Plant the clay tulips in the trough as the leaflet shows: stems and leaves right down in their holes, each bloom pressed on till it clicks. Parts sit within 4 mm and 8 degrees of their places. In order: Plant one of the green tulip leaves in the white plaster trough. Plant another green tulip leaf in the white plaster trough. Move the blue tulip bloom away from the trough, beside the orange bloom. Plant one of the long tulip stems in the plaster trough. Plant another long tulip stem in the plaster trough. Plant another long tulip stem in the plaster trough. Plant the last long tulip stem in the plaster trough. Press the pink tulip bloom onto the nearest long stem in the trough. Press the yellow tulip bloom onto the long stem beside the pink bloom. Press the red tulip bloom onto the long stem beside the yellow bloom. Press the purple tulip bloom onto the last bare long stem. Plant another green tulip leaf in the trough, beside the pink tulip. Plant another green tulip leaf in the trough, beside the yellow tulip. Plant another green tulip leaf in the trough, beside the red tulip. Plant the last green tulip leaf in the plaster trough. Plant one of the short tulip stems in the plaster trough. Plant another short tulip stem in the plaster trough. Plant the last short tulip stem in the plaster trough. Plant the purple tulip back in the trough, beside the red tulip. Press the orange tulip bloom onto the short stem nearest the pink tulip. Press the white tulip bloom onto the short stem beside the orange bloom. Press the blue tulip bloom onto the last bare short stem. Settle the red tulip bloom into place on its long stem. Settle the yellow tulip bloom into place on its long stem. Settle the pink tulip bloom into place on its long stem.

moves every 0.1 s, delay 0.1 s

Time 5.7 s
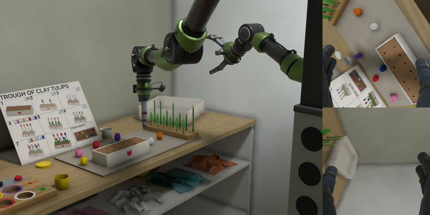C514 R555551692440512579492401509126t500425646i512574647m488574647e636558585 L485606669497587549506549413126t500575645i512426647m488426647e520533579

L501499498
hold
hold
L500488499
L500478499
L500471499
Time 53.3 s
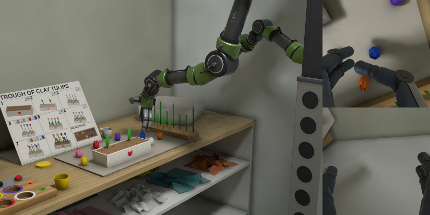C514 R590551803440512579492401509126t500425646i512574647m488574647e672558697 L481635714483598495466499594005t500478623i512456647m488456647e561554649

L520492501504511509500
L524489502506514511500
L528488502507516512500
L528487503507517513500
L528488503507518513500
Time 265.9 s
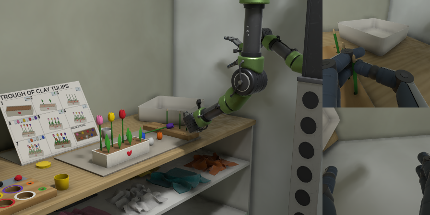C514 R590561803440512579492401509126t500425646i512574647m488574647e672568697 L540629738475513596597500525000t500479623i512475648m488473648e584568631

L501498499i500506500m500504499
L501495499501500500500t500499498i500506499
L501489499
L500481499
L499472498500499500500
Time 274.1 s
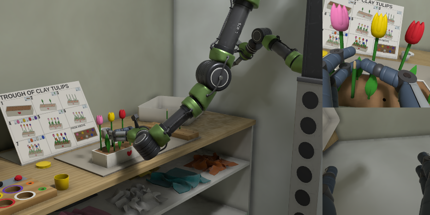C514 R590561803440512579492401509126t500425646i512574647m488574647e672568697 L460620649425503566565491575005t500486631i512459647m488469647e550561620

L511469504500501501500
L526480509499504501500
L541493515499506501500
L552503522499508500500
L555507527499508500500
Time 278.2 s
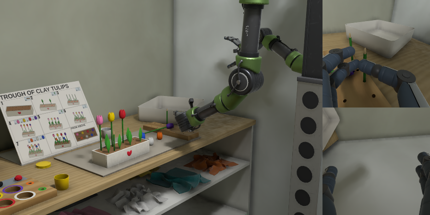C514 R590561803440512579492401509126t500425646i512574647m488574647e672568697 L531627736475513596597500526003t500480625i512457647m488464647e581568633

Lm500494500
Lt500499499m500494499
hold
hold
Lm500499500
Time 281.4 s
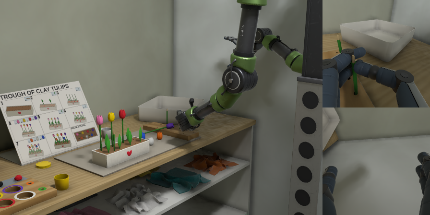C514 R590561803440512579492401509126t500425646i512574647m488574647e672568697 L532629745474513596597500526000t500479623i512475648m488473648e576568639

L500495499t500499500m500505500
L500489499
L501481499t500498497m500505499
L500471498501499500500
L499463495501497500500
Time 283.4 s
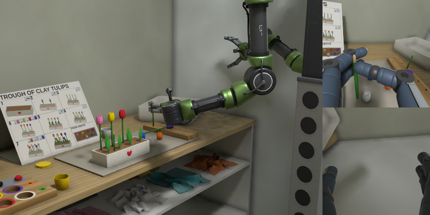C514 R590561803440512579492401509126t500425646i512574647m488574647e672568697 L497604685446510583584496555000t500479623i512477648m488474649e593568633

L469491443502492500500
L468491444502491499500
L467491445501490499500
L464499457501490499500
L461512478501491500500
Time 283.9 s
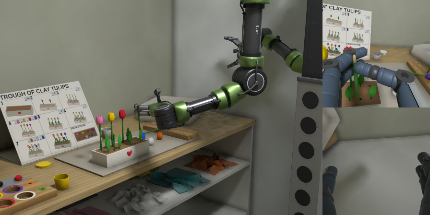C514 R590561803440512579492401509126t500425646i512574647m488574647e672568697 L481600659434509575574494566000t500479623i512477648m488474649e582568632

L463524497501492500500
L471529508501494500500
L482529510
L492527507500498500500
L497521504
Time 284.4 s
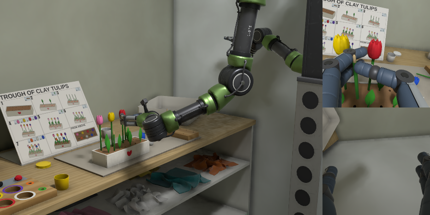C514 R590561803440512579492401509126t500425646i512574647m488574647e672568697 L469612660429507570569492572000t500479623i512477648m488474649e569567629

L500512501
hold
hold
hold
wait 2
L502499499
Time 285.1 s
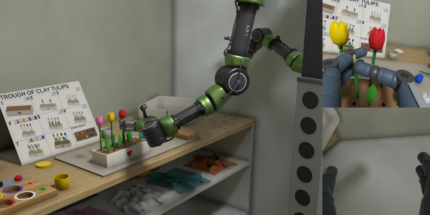C514 R590561803440512579492401509126t500425646i512574647m488574647e672568697 L468615660428507569569493572000t500479623i512477648m488474649e567567628

hold
L502499500
hold
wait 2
L502501495
L502502492
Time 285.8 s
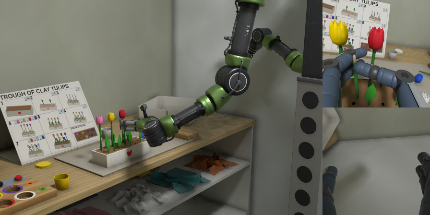C514 R590561803440512579492401509126t500425646i512574647m488574647e672568697 L469615660428507569569493572000t500479623i512477648m488474649e568567628

L502503492
L501503496
L501504498
L501505500
L501504500
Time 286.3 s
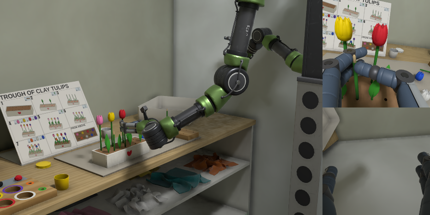C514 R590561803440512579492401509126t500425646i512574647m488574647e672568697 L469617658428507569569493572000t500479623i512477648m488474649e566567627

hold
hold
hold
hold
L502501501497500500500
L502503503495500501500
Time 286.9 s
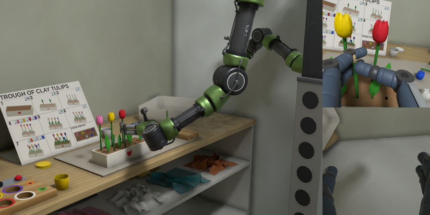C514 R590561803440512579492401509126t500425646i512574647m488574647e672568697 L469618658428508569569493572000t500479623i512477648m488474649e566567627

L503505505494500502500
L503505504495500502500
L502506502
L502506501498500501500
L501506500
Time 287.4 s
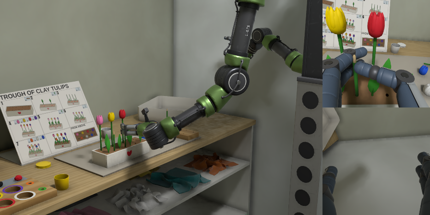C514 R590561803440512579492401509126t500425646i512574647m488574647e672568697 L470621660428511568569499573000t500479623i512477648m488474649e567567628

L501504500
hold
hold
L501500499
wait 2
L501499500
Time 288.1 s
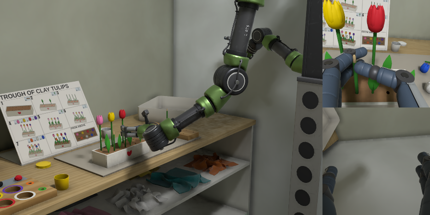C514 R590561803440512579492401509126t500425646i512574647m488574647e672568697 L470622660428511568569500573000t500479623i512477648m488474649e566567628

Lt500508508i500493501m500497499
Li500492501
Lt500508508i500492501m500497499
Lt500508507i500494500m500497499
Lt500502502i500496499m500500499
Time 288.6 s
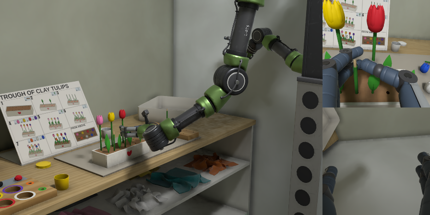C514 R590561803440512579492401509126t500425646i512574647m488574647e672568697 L470622660428511568569500573000t500488632i512469649m488471648e566567628

Lt500499500i500497499
Lt500496497i500497498
Li500496499
Lt500498499i500496499
Li500495499
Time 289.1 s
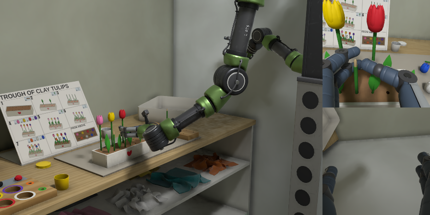C514 R590561803440512579492401509126t500425646i512574647m488574647e672568697 L470622660428511568569500573001t500486631i512464648m488472647e566567628

Li500495499
hold
hold
hold
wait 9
L501488499
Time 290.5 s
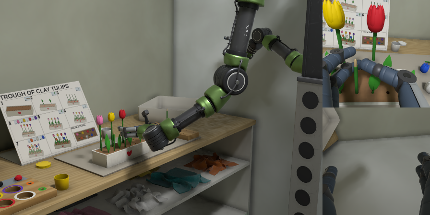C514 R590561803440512579492401509126t500425646i512574647m488574647e672568697 L470622660428511568569500573003t500485631i512459647m488472647e566567628

L502476500
L506468500
L513468501500501500500
L529476503500504500500
L545485506500506500500
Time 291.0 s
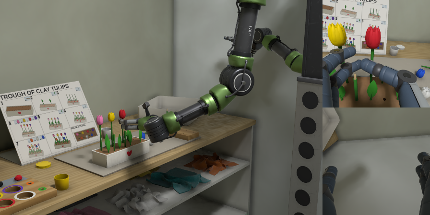C514 R590561803440512579492401509126t500425646i512574647m488574647e672568697 L472612660428512569569500572003t500485631i512459647m488472647e576568631

L557493512501508501500
L560498520501509501500
L552502534501511500500
L541506547500512500500
L529510556500512500500
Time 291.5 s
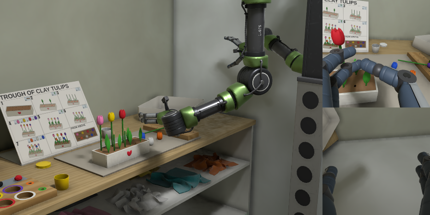C514 R590561803440512579492401509126t500425646i512574647m488574647e672568697 L495610669438512577578500563003t500485631i512459647m488472647e592568635

L521512560500511500500
L517513562500510500500
L516513564500510500500
L515513564500510500500
L515513564500510500500
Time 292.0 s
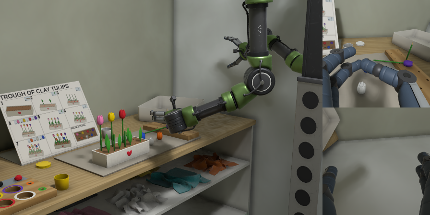C514 R590561803440512579492401509126t500425646i512574647m488574647e672568697 L504616696451512586587500550003t500485631i512459647m488472647e591568631

L515514564500509500500
L515513564500509500500
L515513564499510500500
L515513564499510500500
L514513564499510500500
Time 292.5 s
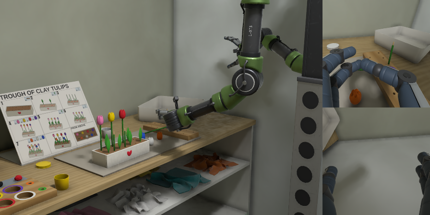C514 R590561803440512579492401509126t500425646i512574647m488574647e672568697 L510621722462512592592500539003t500485631i512459647m488472647e581568633

L514512561500509500500
L511509550500508500500
L509507538
L505503522499503500500
hold
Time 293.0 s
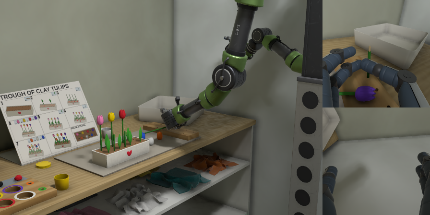C514 R590561803440512579492401509126t500425646i512574647m488574647e672568697 L516626746473512596596500527003t500485631i512459647m488472647e567566645

hold
hold
hold
hold
hold
hold
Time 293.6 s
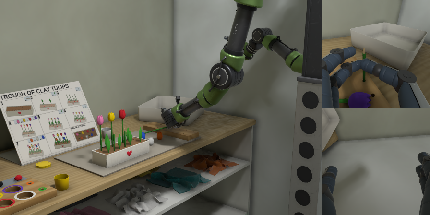C514 R590561803440512579492401509126t500425646i512574647m488574647e672568697 L516627748474513596597500526003t500485631i512459647m488472647e565566647

L500500499
hold
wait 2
Lt500495494i500496500m500494500
Lt500493493m500492501
Lt500494493
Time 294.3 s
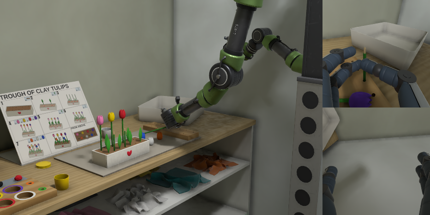C514 R590561803440512579492401509126t500425646i512574647m488574647e672568697 L516627748474513596597500526002t500483629i512458647m488470647e565565647

Lm500493500
Lm500494500
Lt500499499m500494499
Lm500494499
Lm500495499
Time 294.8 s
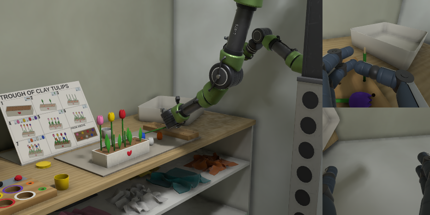C514 R590561803440512579492401509126t500425646i512574647m488574647e672568697 L516627748474513596597500526004t500479623i512456647m488460647e565565647

hold
hold
L501500506
L502502513
L502503518501501500500
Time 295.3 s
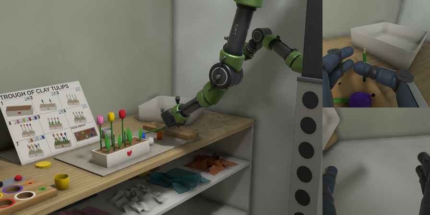C514 R590561803440512579492401509126t500425646i512574647m488574647e672568697 L516627749474513596597500526005t500478623i512456647m488456646e565565647

L503503519
L503502518
L503502515
L502501508
L499500503
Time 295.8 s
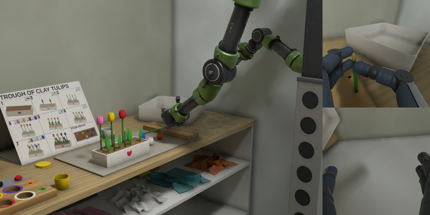C514 R590561803440512579492401509126t500425646i512574647m488574647e672568697 L517628757475512596597500525005t500478623i512456647m488456646e559562655

hold
hold
hold
Li500508500m500507500
Li500505501m500506501
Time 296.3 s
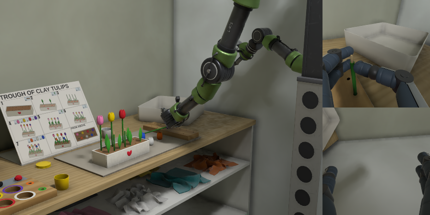C514 R590561803440512579492401509126t500425646i512574647m488574647e672568697 L517629758475512596597500525005t500478623i512457647m488456646e558562656

Li500505501m500505501
Li500505501m500504501
Li500506501m500505501
Li500506500m500505500
Li500506500m500506500
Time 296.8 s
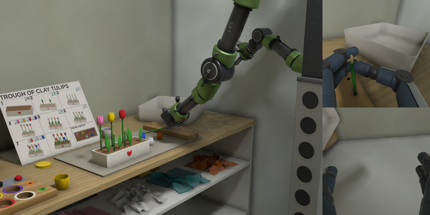C514 R590561803440512579492401509126t500425646i512574647m488574647e672568697 L517629758475512596597500525000t500478623i512465648m488464648e558562656

Li500506500m500506500
Li500506500m500505500
Li500506500m500505500
Li500506500m500505500
Li500506500m500505500
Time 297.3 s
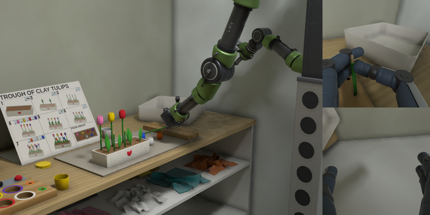C514 R590561803440512579492401509126t500425646i512574647m488574647e672568697 L517629758475512596597500525000t500478623i512473648m488471648e558562656

Li500506500m500505501
Li500506500
L501498499i500505499m500505500
L501495499m500506499
L501489499t500498498
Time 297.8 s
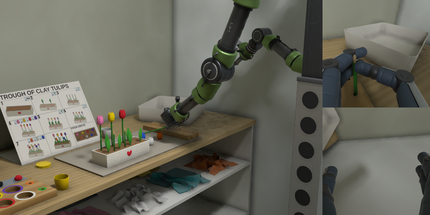C514 R590561803440512579492401509126t500425646i512574647m488574647e672568697 L517628758475512596597500525000t500479624i512477648m488474649e558562656

L501481499t500497497
L500472498500499500500
L499463495500497500500
L497463483501494500500
L492472465502492500500
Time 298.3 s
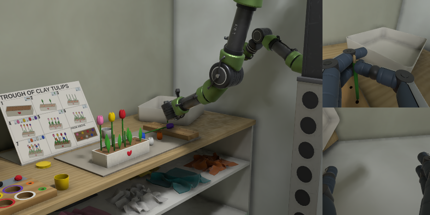C514 R590561803440512579492401509126t500425646i512574647m488574647e672568697 L516616756472513595596500528000t500479623i512477648m488475648e568566646

L487482449502491499500
L484489441502491499500
L482492438502491500500
L482493438501491500500
L483493439501491500500
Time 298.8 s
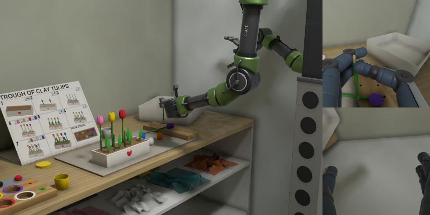C514 R590561803440512579492401509126t500425646i512574647m488574647e672568697 L509611732460511591592498540000t500479623i512477648m488475648e581568633

L483493439501491500500
L483493439502491500500
L483494438501491500500
L483494438501491500500
L482494439501491500500
